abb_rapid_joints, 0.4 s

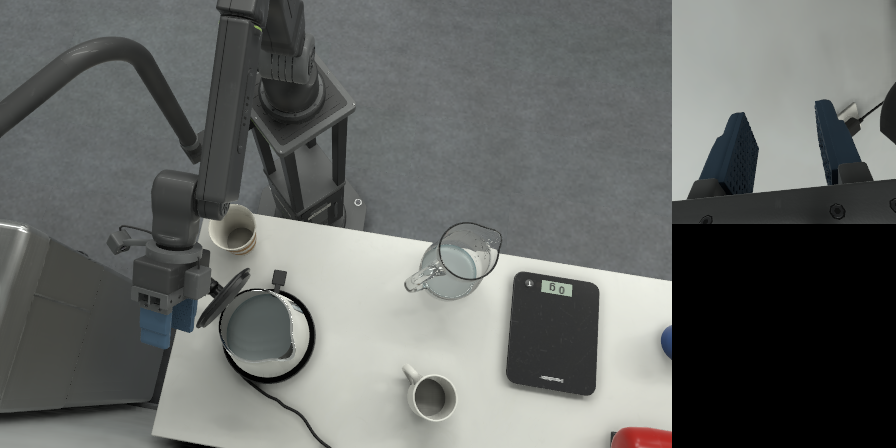R joints 46 3 110 4 8 -80, 320 -395 374, 61 -61 -51, -18 52 -84, 46. Camera 511 -259 1140, -22 16 -96, 58 81 0
MoveAbsJ [45.6,2.8,109.9,3.5,8.1,-80.2], vmax, fine, tool0;
g_MoveTo 45.6;

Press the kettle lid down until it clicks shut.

MoveAbsJ [49.8,-2.4,134.5,1.2,-20.9,-88.6], vmax, fine, tool0;
